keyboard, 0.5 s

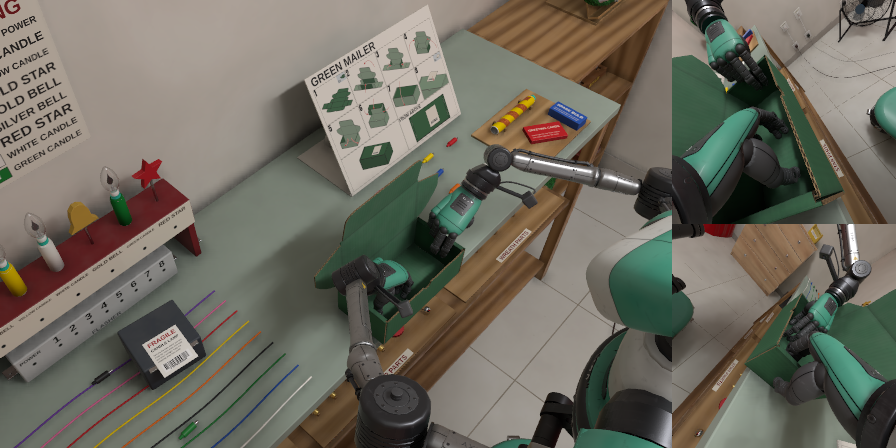R 227 1094 857, -22 98 1, -62 -14 -77, 11, tips 16 32 123, 24 59 125, 6 58 125, -10 44 54, -22 42 51. L 107 1125 737, -1 100 1, -66 0 -75, 55, tips 15 -12 124, 23 -83 125, 6 -82 125, -10 -40 66, -21 -39 60. Base. Camera 1142, 0 76 64, 100 0 0

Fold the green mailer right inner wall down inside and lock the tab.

R> d2 w1 i3 l3 thumb 0 1 0 L> x1 thumb 0 1 0 index 1 1 1
